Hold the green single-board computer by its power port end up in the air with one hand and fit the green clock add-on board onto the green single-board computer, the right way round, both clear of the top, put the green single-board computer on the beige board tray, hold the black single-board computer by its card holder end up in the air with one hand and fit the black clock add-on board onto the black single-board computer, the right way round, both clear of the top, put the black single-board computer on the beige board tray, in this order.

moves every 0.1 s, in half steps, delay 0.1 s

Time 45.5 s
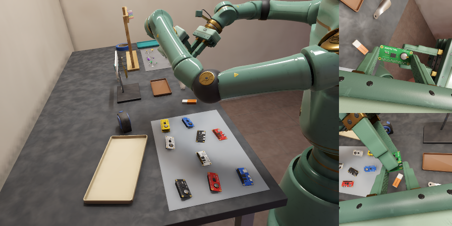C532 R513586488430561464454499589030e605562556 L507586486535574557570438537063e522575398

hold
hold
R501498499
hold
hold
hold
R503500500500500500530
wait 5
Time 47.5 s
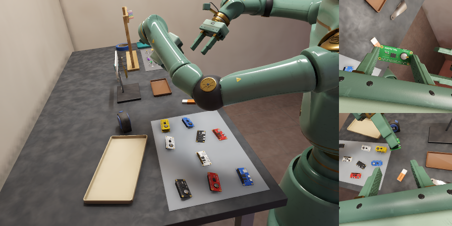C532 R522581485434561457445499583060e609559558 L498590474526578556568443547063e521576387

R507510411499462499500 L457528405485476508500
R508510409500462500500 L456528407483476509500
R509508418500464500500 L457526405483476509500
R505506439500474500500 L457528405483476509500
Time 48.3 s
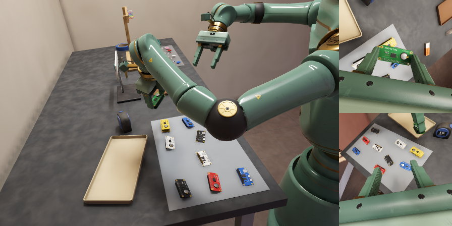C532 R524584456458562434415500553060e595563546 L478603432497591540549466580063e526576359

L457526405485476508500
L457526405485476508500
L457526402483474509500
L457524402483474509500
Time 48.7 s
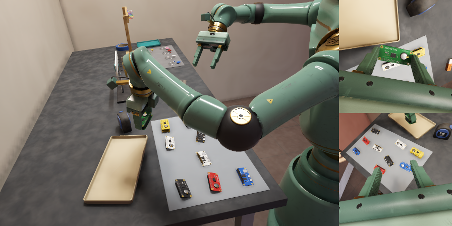C532 R524584456458562433415500553060e595563546 L469609411485595528535479591063e530576349

L459524404483476509500
L459524404483476509500
L460528411485476510500
L469538427488482507500
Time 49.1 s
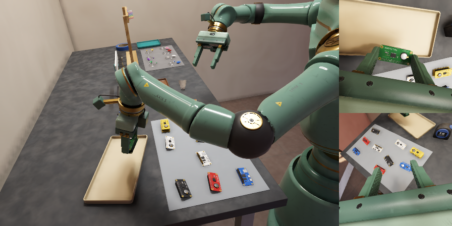C532 R524584456458562433415500553060e595563546 L459614389475596512518492598063e533575344

L479546450492488506500
L489556476
L498558496499498501500
L503544503
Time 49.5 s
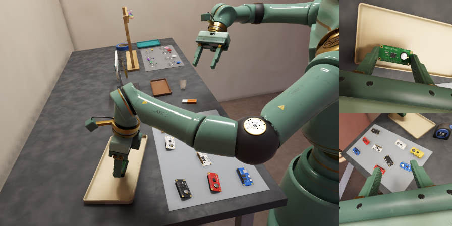C532 R524584456458562433415500553060e595563546 L454625377471596503508499600063e535578342

L501526501
L501512501
L501506501
hold
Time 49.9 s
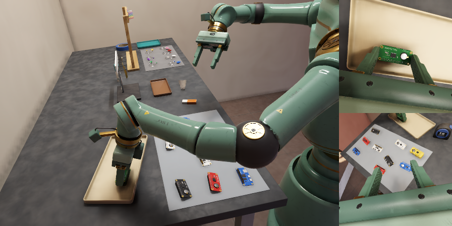C532 R524584456458562433415500553060e595563546 L454631378470595503508500600063e535580343

hold
hold
hold
L500500500500500500500
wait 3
R501498499500500500493 L501500501500500500514
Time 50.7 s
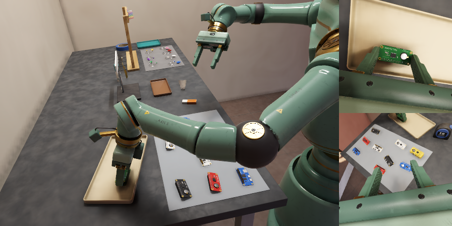C532 R524584456458562433415500553060e595563546 L454631378470595502508500600063e535580343

hold
L501498499
hold
L500496500
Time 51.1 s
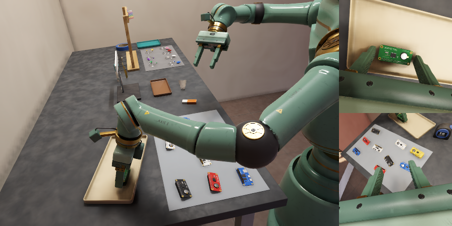C532 R524584456458562433415500553053e595563546 L454632377470595502508500600077e535580343

R501500501 L501488501
L504476501
L507458504501500499500
L516448509
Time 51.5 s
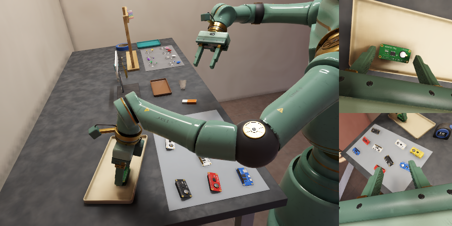C532 R524584456458562433415500553053e595563546 L455628378471596502508500600077e535579343

L540458527500502494500
L566478543498504490500
L581490554498504487500
L588496558498504487500
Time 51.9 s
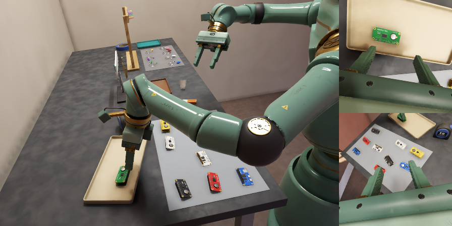C532 R524584456458562433415500553053e595563546 L465621385475597502510500600077e536576340

L591498561498506487500
L593498562498506487500
L593500562500504486500
L591500561498504484500
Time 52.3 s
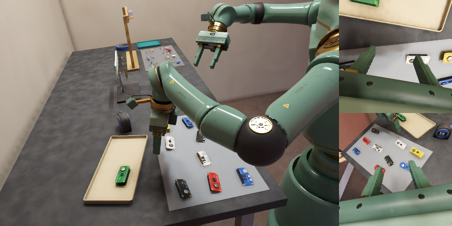C532 R524584456458562433415500553053e595563546 L484620398483598502513500599077e536575339

L591498561498504484500
L593498562500506486500
L591498561498506487500
L587500560498504487500
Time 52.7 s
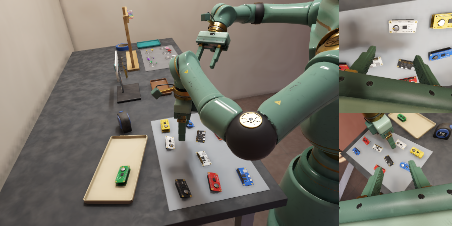C532 R524584456458562433415500553053e595563546 L503620411492600501517500599077e533575343

L572510549498504487500
L554522537
L530528520500502494500
L513526507
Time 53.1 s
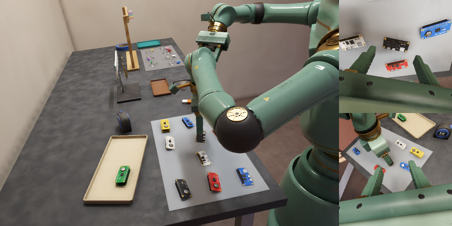C532 R524584456458562433415500553053e595563546 L517623421499600500519500598077e530577350

L503514500501500499500
hold
hold
L496512499500498500500
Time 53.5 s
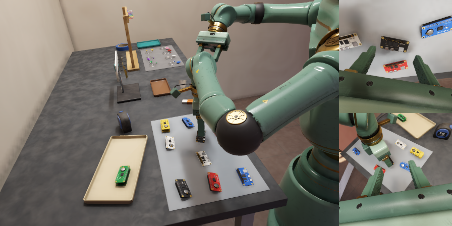C532 R524584456458562433415500553053e595563546 L517626421500600500519500598077e530578350

L491524497500496500500
L491530497500496500500
L493532499500496500500
L496528499
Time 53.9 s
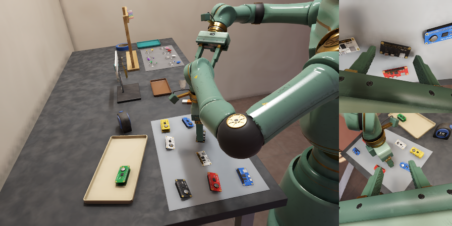C532 R524585456458562433415500553053e595563546 L516631421500600500517500599077e531581350

L500520500
hold
L503502500
hold
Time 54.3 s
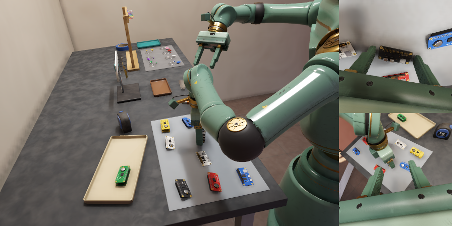C532 R524584456458562433415500553053e595563546 L515635421500600500516500599077e531583350

hold
L500500500500500500460
L500500500500500500460
L500500500500500500460
L503500500500500500490
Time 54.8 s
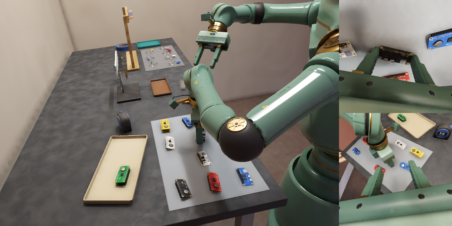C532 R524584456458562433415500553053e595563546 L515635421500600500516500599064e531583350

L503500500501500501490
L500500500501500501490
hold
hold
hold
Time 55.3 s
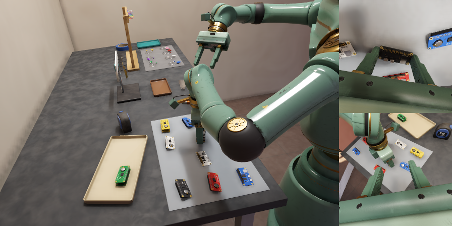C532 R524584456458562433415500553053e595563546 L515635421500600500516500599063e531583350

hold
R497502494 L500488500
R494508489 L500476500501500499500
R491514480 L499462501506504497500
R488518475 L499452504510506495500
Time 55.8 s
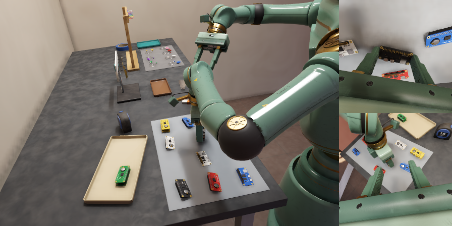C532 R523586454458562433415500553053e594564545 L515632421500600501516499599063e531582350

R485520472 L495452509515510492500e503492491
R484520474 L492458514521516489500
R485520472 L489464517525518488500
R485520472 L489464517528518488500
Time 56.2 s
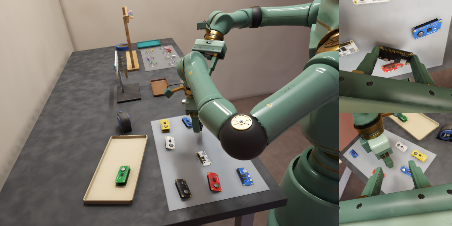C532 R520590449458562433415500553053e590566540 L514622423507599514525485596063e532580348

R485520472 L491462516528518488500
R487518476 L491462516528518488500
R488514481 L491462516526520486500
R491514483 L491462516525520488500
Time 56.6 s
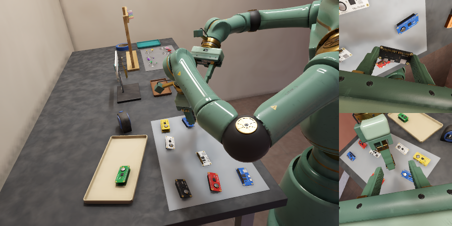C532 R516595443458562433415500553053e587568535 L511614427520593532535463586063e532579346

R492512485 L492460514525518488500
R494510486 L492462514525516488500
R494508489 L495472511520512491500
R496506493 L497482509514508494500
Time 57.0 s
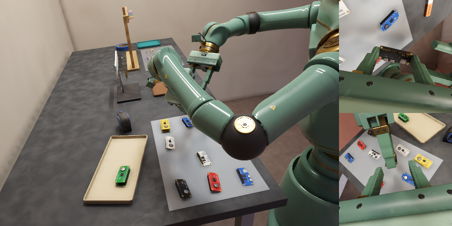C532 R514597440458562433415500553053e585570531 L509606430533583545542444572063e532580348

L500490503
hold
L501498499500500500500
hold
R501500499
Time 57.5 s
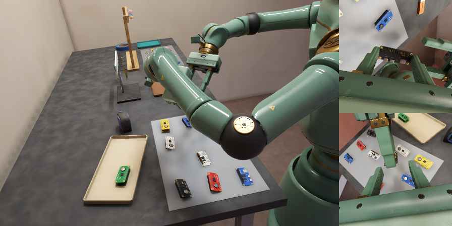C532 R514598439458561433415500553053e584570530 L509604431536580548543440568063e531580349

R500504494
R500508489503500500500
R497514480
R495516476
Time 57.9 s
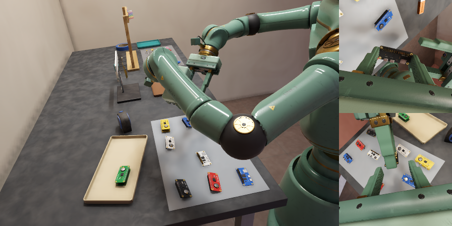C532 R513599437458562434415499553053e584570529 L509604431535580548543440568063e531580349

R498514479
R498510487
R500506492
hold
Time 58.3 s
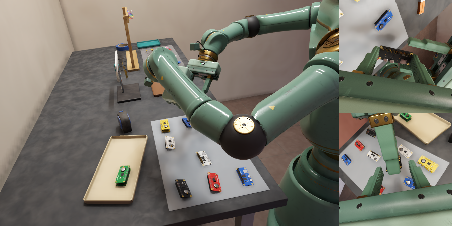C532 R513602433458562434415500553053e582572526 L509604431535580548543440568063e531580349

hold
R501498501
R501498501501500501460
R500496500501500501460
R500496497500500500460
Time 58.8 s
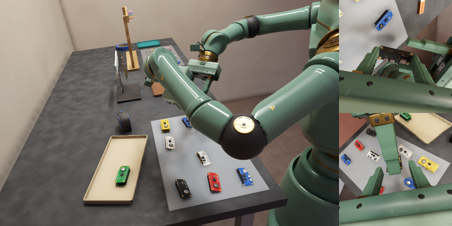C532 R513602433458562434415499553044e582572525 L509604431535580548543440568063e531580349

R500498500500500500490
R500498500500500500490
R500498500500500500490
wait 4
L501500501500502500515
hold
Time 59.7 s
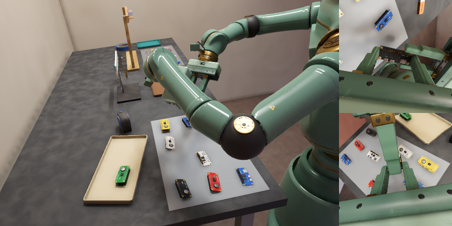C532 R513602433458563434415499553029e582571525 L509604431535580548542440568063e531580349

hold
hold
hold
L503500500
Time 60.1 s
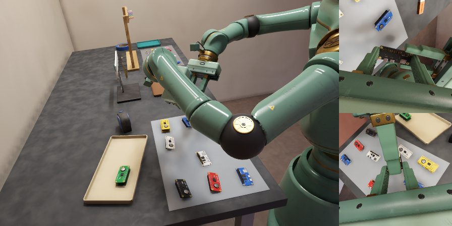C532 R512602433458563435415499553029e582571525 L509604431536580548542440568066e531580349

hold
hold
L498494496
L494486492
L491480480497496503500
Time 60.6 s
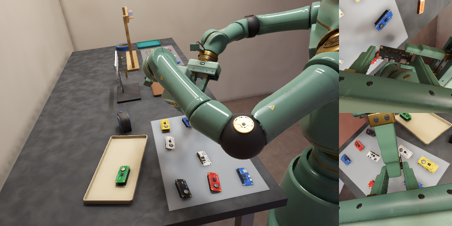C532 R512602433458563434415499553029e582571525 L508604430536580548543440568078e531580349

L489480468495492506500
L490490452490486507500
L491508439486478512500
L494520434483472515500
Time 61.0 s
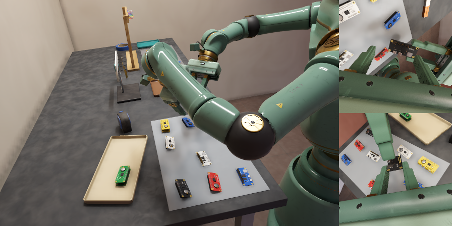C532 R512602433458563434415499553029e582571525 L506601422528584546539446574078e533576344

L495524432481470515500
L495524429479470516500
L495524429479470516500
L495524432481472515500
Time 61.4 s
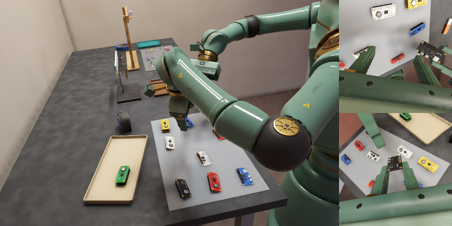C532 R512602433458563434415499553029e582572525 L504606407508592537526462589078e542571331

L496524431481472515500
L496524428482470516500
L495522429482470516500
L495520429481470515500
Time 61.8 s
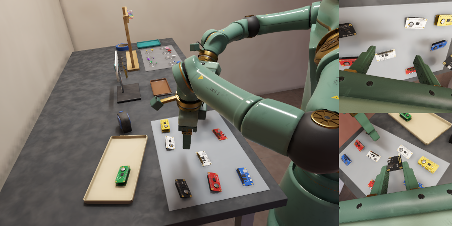C532 R512602433458563434415499553029e582572525 L503612391490597524509477597078e551563322

L496522428481470515500
L498522426481472515500
L496520428479472516500
L496524434482472516500
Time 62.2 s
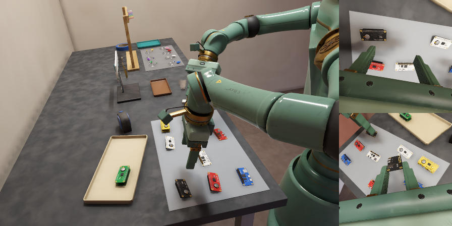C532 R512602433458563434415499553029e582571525 L502617376475597506489491599078e560555317

L495530444485476513500
L496532461490484507500
L497530480
L497520494499498501500
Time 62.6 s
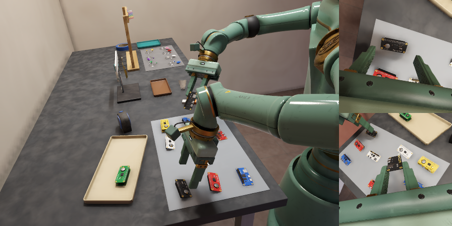C532 R512602433458563434415499553029e582571525 L501624365468594492474499597078e563552315

L500508500
hold
hold
hold
L491508497
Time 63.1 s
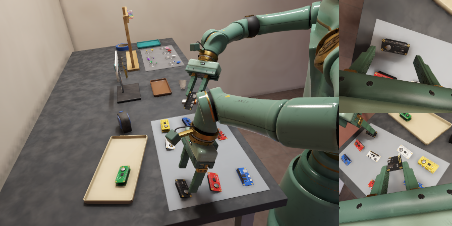C532 R512602433458563434415499553029e582571525 L501626365468594492474499596078e562552316

L481518494
L480524492500498500500
L483528495
L489524498
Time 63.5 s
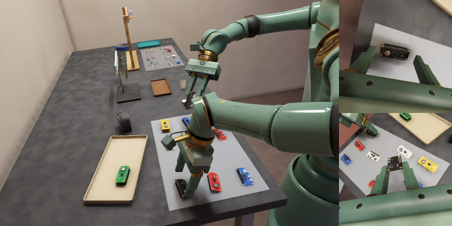C532 R512602433458563434415499553029e582571525 L497629364468594492473499596078e560555316

L494518497
L497508497
L500502500
hold
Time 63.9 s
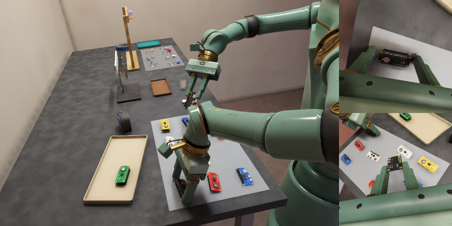C532 R512602433458563434415499553029e582571525 L495633363468594491473500596078e559557317

hold
L500498500500500500460
L500500500500500500460
L500500500500500500460
L500500500500500500490
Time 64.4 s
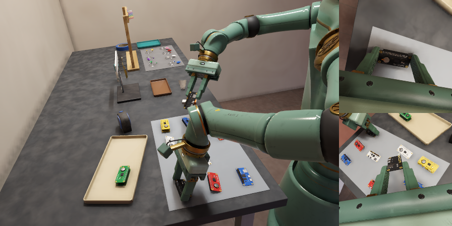C532 R512602433458563434415499553029e582571525 L495633363468594491473500596064e559557317

L500500500500500500490
L500500500500500500490
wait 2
L504488501
L506474503
L510458510501504499500
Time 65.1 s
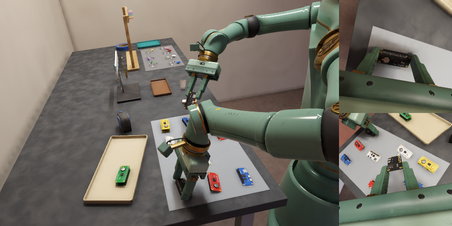C532 R512602433458563434415499553029e582571525 L496632363468594492473499596063e559557317

L513448521506508497500
L510452542512516493500
L506460558517524488500
L504466566519528485500
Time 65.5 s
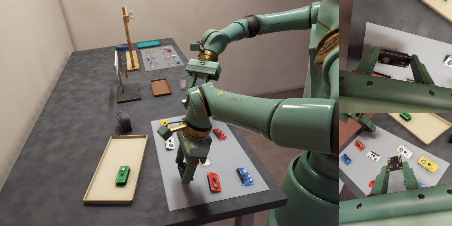C532 R512602433458563434415499553029e582571525 L498622370471596500482494598063e561554316

L505466571519530485500
L506466569521530487500
L506466569521530487500
L506466569521530487500
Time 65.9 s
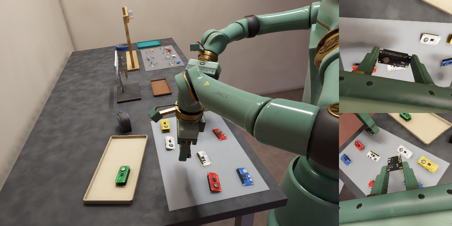C532 R512602433458563434415499553029e582571525 L499615385484597520502480598063e556559319

L506466569521528487500
L508464568521528487500
L506464566521528487500
L506464566519530485500
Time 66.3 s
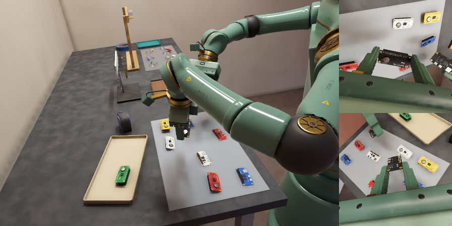C532 R512602433458563434415499553029e582571525 L500607400500593537521464591063e548567325

L508464568519530485500
L508464568521528487500
L509464566521528487500
L509468563519526488500
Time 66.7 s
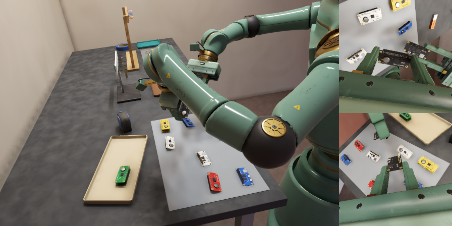C532 R512602433458563434415499553029e582571525 L502599415519585548535448578063e538573336

L509476558517522488500
L513498545512516493500
L515516533506508497500
L513520521
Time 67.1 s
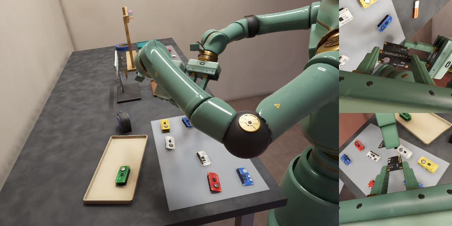C532 R512602433458563434415499553029e582571525 L504597426533578553542438566063e532577346

L509516514
L504508507
hold
hold
